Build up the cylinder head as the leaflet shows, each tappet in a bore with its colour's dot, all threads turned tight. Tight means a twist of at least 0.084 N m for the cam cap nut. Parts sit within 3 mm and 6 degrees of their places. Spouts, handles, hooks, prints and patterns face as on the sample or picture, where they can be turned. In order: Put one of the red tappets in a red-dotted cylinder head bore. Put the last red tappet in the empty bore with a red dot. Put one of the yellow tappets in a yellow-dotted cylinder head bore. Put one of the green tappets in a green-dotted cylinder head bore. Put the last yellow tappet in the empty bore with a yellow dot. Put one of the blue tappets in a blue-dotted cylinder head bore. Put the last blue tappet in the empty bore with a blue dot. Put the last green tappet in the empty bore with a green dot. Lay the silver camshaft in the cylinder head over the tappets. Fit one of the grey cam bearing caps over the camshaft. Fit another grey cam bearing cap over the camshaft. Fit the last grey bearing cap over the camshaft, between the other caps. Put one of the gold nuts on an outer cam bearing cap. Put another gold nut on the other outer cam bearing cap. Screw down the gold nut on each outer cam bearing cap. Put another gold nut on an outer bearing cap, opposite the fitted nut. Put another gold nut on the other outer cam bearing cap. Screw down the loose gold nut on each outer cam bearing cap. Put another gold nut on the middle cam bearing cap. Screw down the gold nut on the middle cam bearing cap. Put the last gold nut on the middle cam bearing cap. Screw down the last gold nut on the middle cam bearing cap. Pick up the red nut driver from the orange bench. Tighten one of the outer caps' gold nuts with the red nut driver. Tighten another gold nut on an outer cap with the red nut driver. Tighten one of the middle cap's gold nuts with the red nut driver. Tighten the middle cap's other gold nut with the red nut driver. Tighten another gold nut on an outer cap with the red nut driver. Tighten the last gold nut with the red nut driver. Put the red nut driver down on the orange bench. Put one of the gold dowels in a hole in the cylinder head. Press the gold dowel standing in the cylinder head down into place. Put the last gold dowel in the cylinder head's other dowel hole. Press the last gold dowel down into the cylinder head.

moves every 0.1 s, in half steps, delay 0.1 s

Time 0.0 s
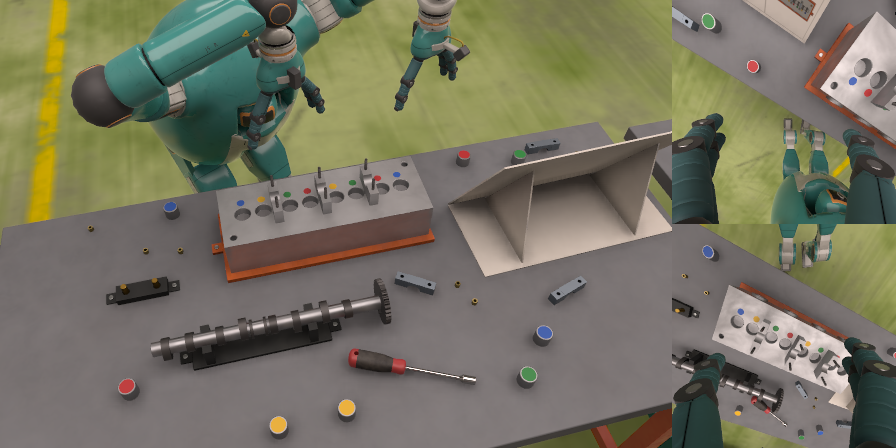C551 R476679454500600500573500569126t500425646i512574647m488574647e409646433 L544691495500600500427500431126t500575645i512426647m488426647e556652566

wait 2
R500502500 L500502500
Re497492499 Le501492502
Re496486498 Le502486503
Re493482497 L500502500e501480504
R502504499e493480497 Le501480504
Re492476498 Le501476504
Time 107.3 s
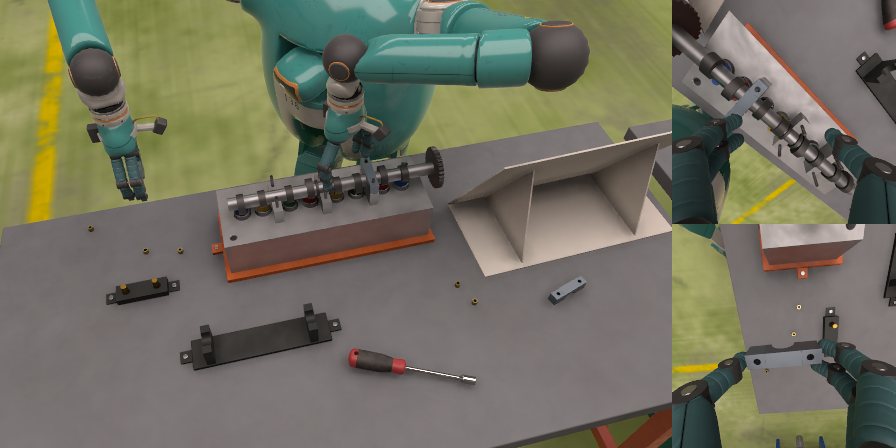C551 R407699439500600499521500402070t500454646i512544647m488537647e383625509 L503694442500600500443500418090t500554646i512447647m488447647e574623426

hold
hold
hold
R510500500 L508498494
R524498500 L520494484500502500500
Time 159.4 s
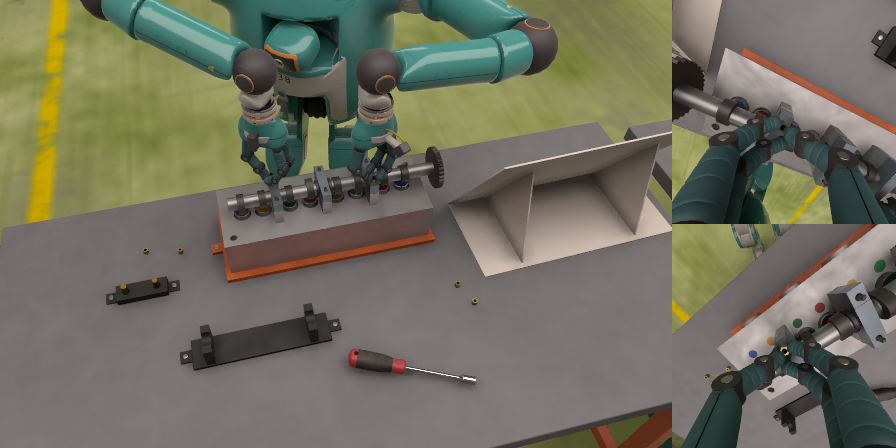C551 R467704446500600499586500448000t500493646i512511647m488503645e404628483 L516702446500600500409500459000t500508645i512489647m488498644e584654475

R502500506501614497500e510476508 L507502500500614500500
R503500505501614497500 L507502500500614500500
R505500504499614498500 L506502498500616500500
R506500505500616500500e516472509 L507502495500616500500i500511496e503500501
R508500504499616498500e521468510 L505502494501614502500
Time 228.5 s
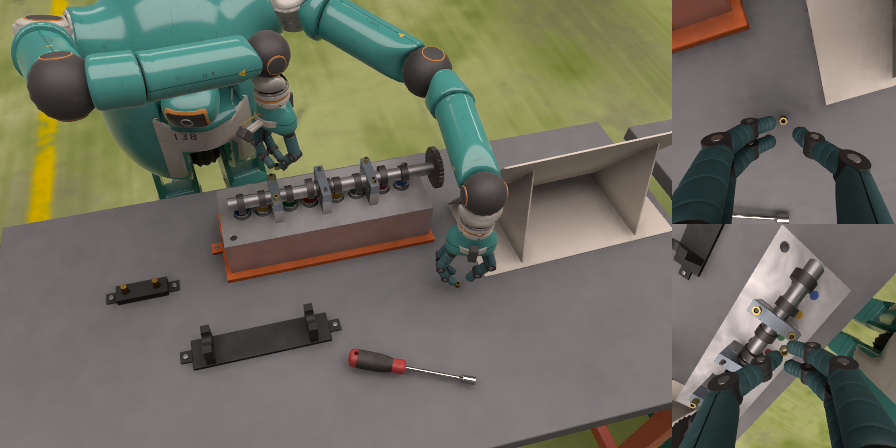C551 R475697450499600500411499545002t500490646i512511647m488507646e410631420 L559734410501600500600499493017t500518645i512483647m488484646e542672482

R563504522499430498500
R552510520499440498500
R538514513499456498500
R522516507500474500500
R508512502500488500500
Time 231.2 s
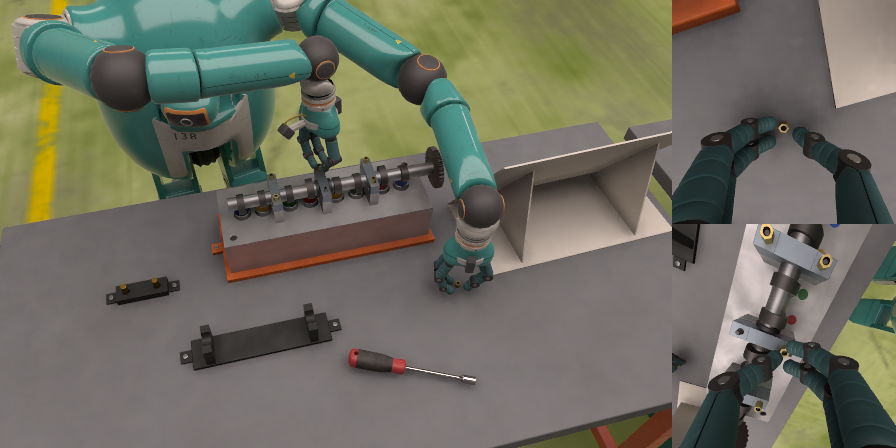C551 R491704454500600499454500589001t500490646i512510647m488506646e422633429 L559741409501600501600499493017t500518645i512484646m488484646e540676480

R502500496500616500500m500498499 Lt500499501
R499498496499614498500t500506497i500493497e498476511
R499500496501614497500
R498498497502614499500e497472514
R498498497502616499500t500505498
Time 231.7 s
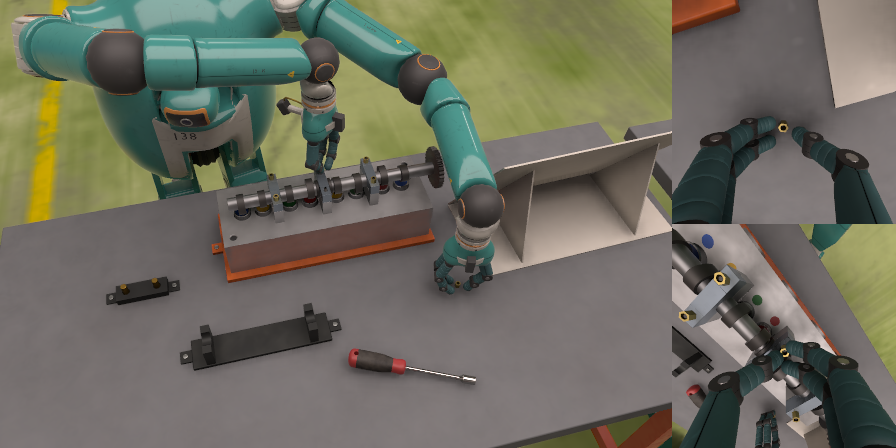C551 R491704452500600500556500583000t500491645i512510647m488504645e422627432 L559741409501600501600499493017t500517646i512483646m488484646e540676480

R499498498500616500500e500472517
R497500499500614500500 Lt500501500
R496500501500614500500e499470520
R497498502500614500500
R497498502500614500500e501470526
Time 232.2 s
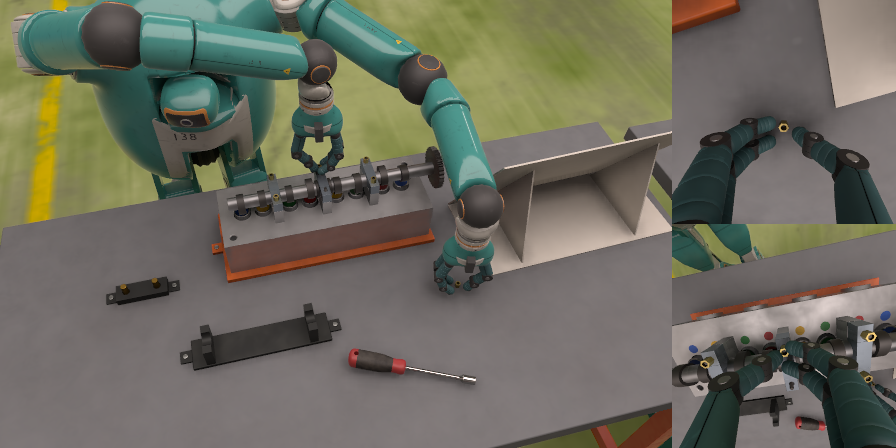C551 R490704452499600500600501490000t500490646i512510647m488504645e421619436 L559741409501600501600499493017t500517646i512483646m488484646e540676480

R498498504501614497500
R499498506501616497500e503468532
R499500506502616499500
R502500506500612500500e507474539
R502500506500610500500e505482528 Lt500500499
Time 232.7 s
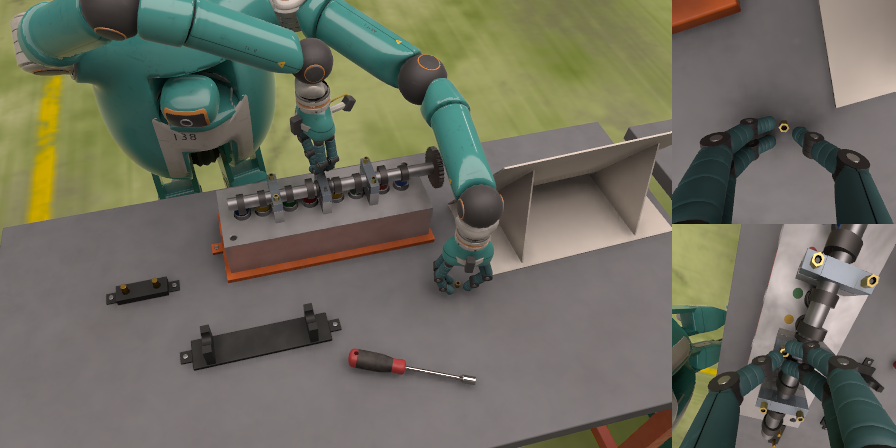C551 R489704453500600500539501408000t500490645i512509646m488504645e422612445 L559741409501600501600499493017t500518646i512483646m488484646e540676480

R502500506500610500500e502492513
R501504504500610500500i500497499e502500503
R502504503500608500500i500497499e503500505
R501504504500608500500e503500505 Li500501500
R501502504501610502500 Lt500499500m500501500
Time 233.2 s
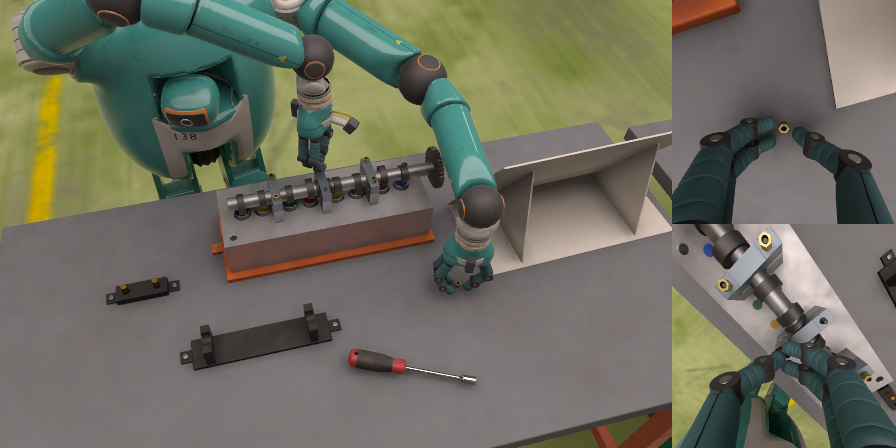C551 R490703454501600500443500418000t500493644i512507645m488504645e423610447 L559741409500600501600500493017t500518645i512483646m488484646e540676480

R501502504503612501500
R499504506501580502500e506486534
R497504507501536502500
hold
hold
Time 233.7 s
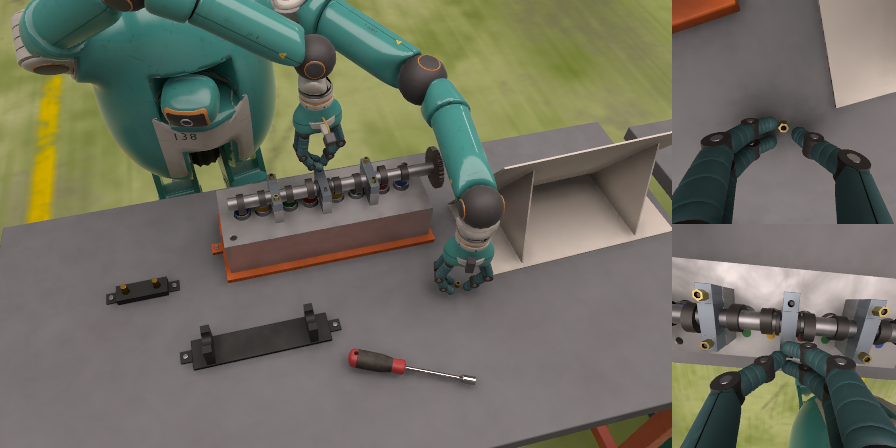C551 R490703454501600500407501464000t500494644i512506645m488504645e424608453 L559741409500600501600500493015t500517645i512484646m488485646e540676480

Ri500499500
R496502508501488502500t500499500i500502501m500503501e496506483
R493502505501450502500t500494501i500506501m500508501e491514462
R492502503501408502500t500491501i500508501m500509501
R491502501499388503500i500508501m500507501
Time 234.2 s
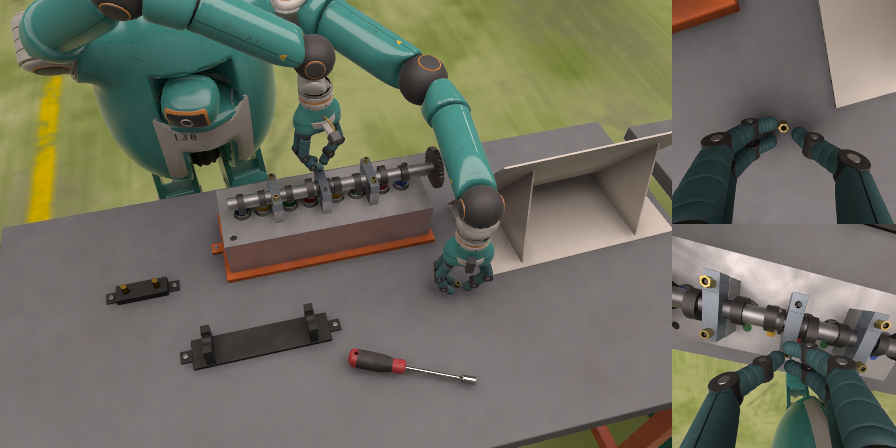C551 R490703454501600501425501434004t500489645i512509645m488510646e423611447 L559741409500600501600500493015t500517645i512484646m488485646e540676480

R493500497498384501500i500507502
R497502492500384500500i500505501e493528461
R499502491501384502500i500501500e491528465
R500500493501384502500e495532467
R500502493501386502500 Lt500501501i500499501m500498501
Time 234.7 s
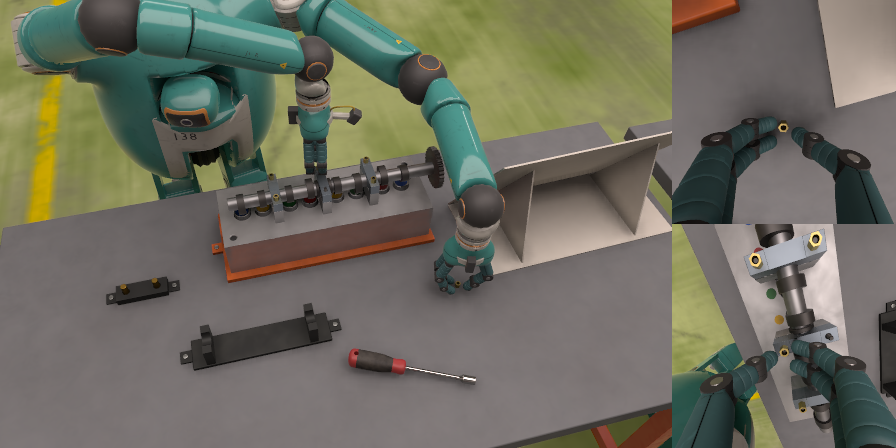C551 R489703453499600501523501403013t500485645i512516647m488514646e421619436 L559741409501600501600499493015t500517645i512484646m488485646e540676480

R503500493500386500500i500499500e498530475
R504502495500386500500
R505502497500384500500i500499500e502530482 Li500499500
R505502497501384502500 Lm500499500
R506500498501386502500e504528488 Li500499500
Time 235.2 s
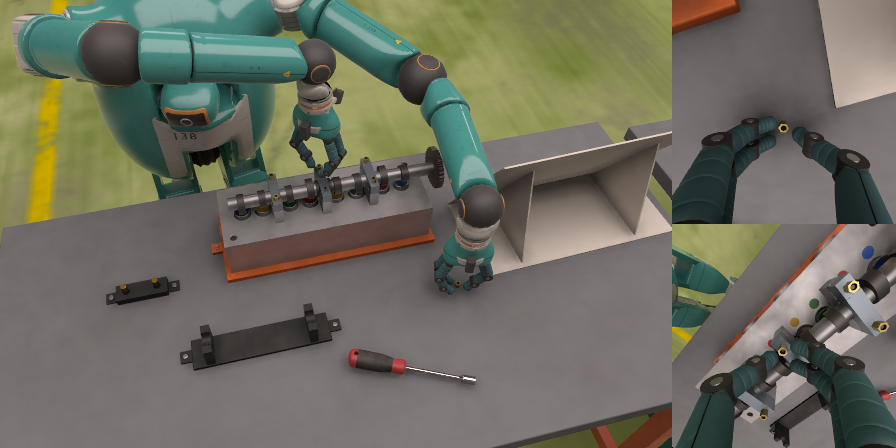C551 R490703452499600501596501474012t500485645i512515647m488514646e421627430 L559741409501600500600499493016t500517645i512484647m488484647e540676480

R506500501500386500500
R506500501500384500500e504522492
R506502501501384502500
R504502502501386502500e505520497 Lm500499500
R503500505500386500500
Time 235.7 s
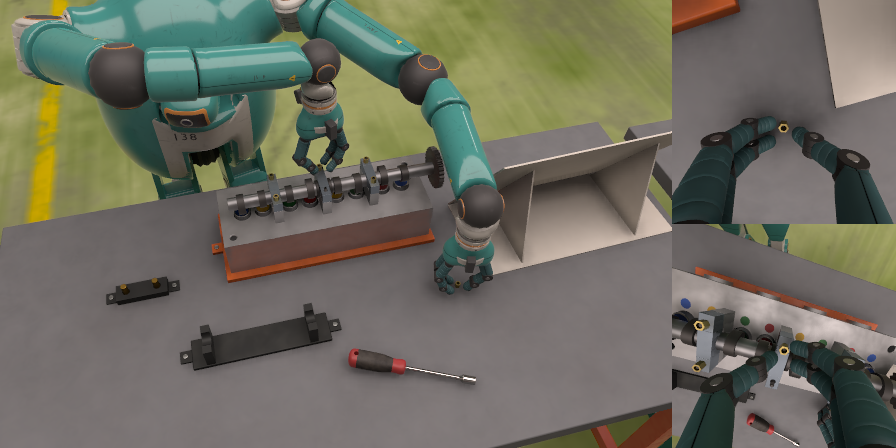C551 R491703452498600500569501572012t500485645i512515647m488514646e422634428 L559741409501600501600499493017t500517645i512483647m488484646e540676480

R503500505500384500500 Lt500501500
R502502506501384502500e502518496
R501500504503386501500
R499500506500386500500e499514496 Lm500501500
R499502506500384500500
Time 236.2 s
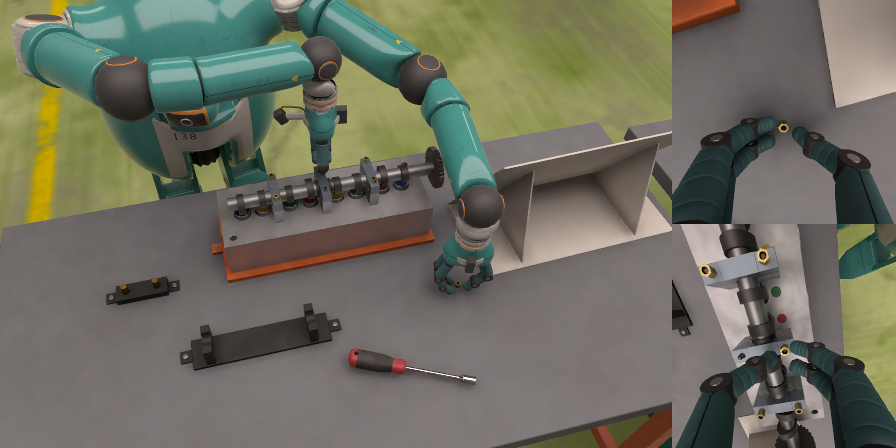C551 R492703453499600499470500595012t500485645i512515647m488514646e422639427 L559741409501600500600499493017t500518645i512483646m488483646e540676480

R499500506500384500500e499512496
R496502505501384502500
R495500503501392502500
R498500501500432500500e497504495
Lm500499500
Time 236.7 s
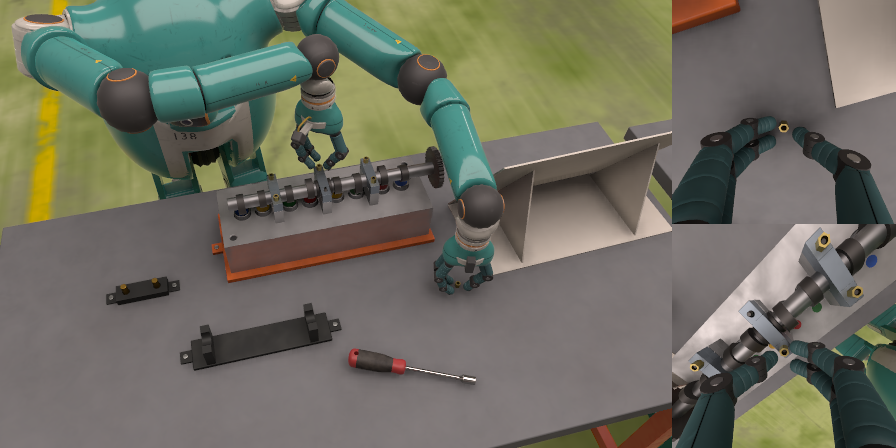C551 R491703454500600499406500533012t500485645i512515647m488514646e422642426 L559741409501600501600499493017t500518645i512484646m488484646e540676480

R500500500500496500500
Lt500500501
hold
Rt500503500i500496500m500496500
R500502500t500504500i500495500
R500504500503502501500t500504500i500495500m500495500
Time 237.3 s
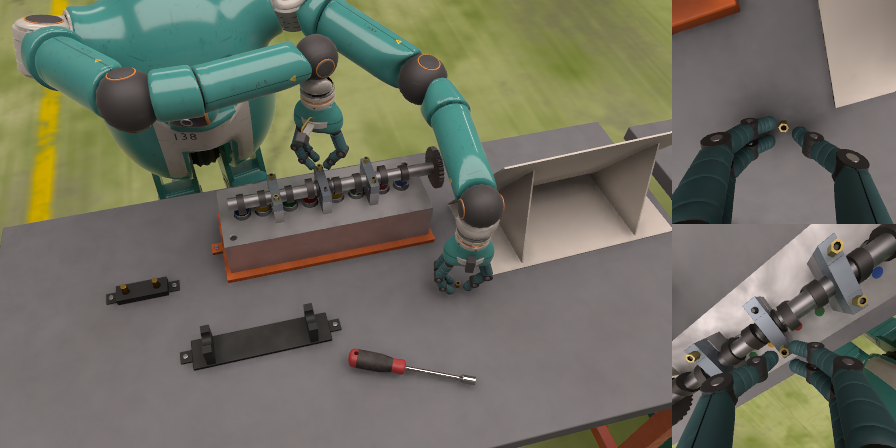C551 R491703455500600499405500531008t500487645i512512647m488511646e422642426 L559741409501600500600499493017t500517646i512483647m488483646e540676480

Rt500504500i500495500m500495500
R502500499502508499500t500499500i500500499m500495500
R502500499500546500500i500500499m500495500
R503502498500590500500t500503499i500496498m500499499 Lt500500499
R505500497500610500500t500507497i500493498m500498498e502482506
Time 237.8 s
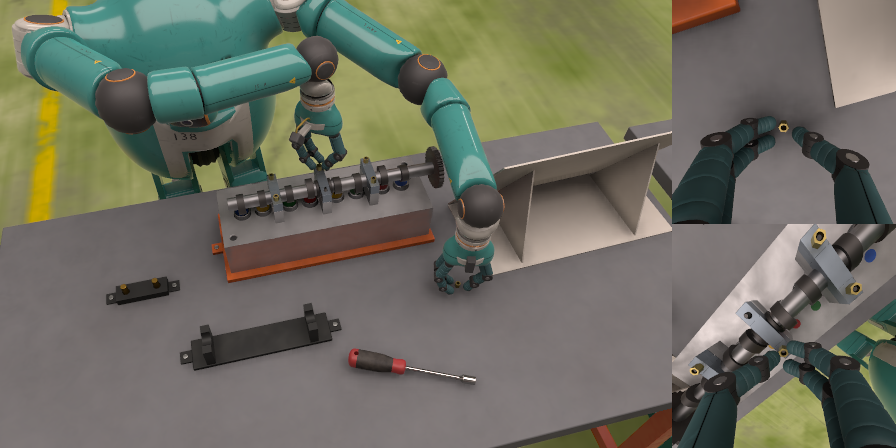C551 R491704454500600501421500561003t500488645i512510646m488505646e422642425 L559741409501600500600499493017t500517646i512483647m488483646e540676480

R505500494500614500500t500510497i500492498m500497498
R503498493500616500500t500508497
R501500494500616500500i500492497e499482506
R499500496500616500500i500490496
R499500496500614500500m500499499 Lm500500501
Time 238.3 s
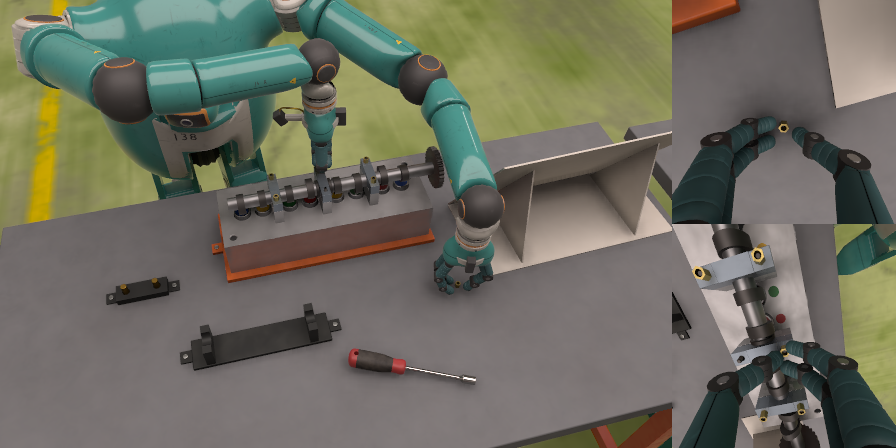C551 R492703453500600501516499599000t500491645i512510647m488503645e422637427 L559741409501600501600500493017t500517645i512484646m488483646e540676480

R499500496500614500500e497480507
R497500495500616500500
R496500498500616500500e496474508
R496502498500614500500
R496500498500614500500
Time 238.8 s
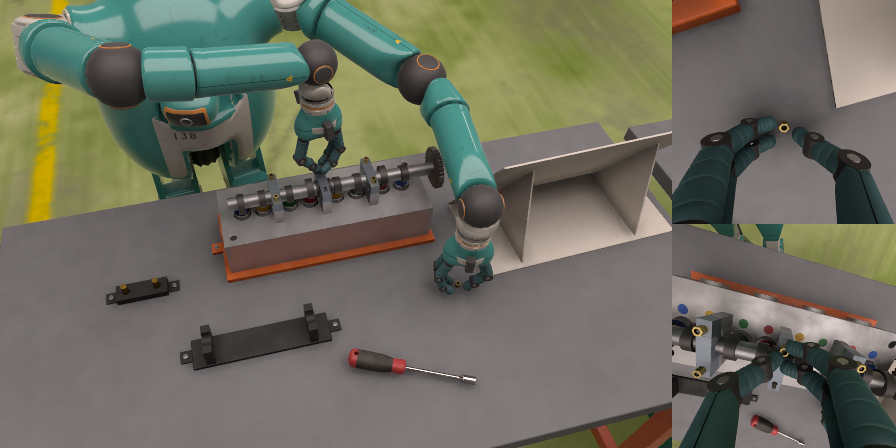C551 R490704452500600500594500533000t500491645i512509647m488502644e421631428 L559741409500600500600500493017t500517645i512483647m488484647e539676480

R496500501500616500500e497474509 Lm500499500
R496500501500616500500
R497500502500614500500e498470516
R498500504500614500500
R498500504500616500500e500468522
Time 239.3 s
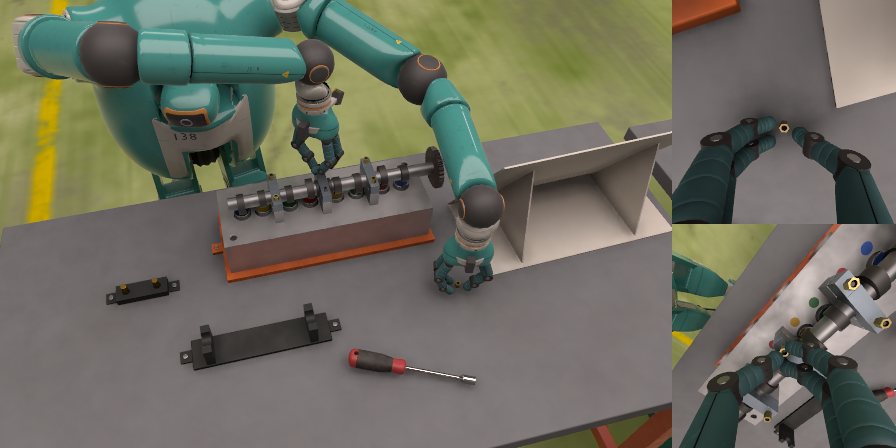C551 R489704452500600500574500433000t500491645i512509647m488502644e420624432 L559741409500600501600500493017t500517645i512483646m488484646e540676480

R499500506500616500500
R500500507500614500500e502468528
R502500506500614500500
R502500506500616500500e503470532
R505500507500616500500
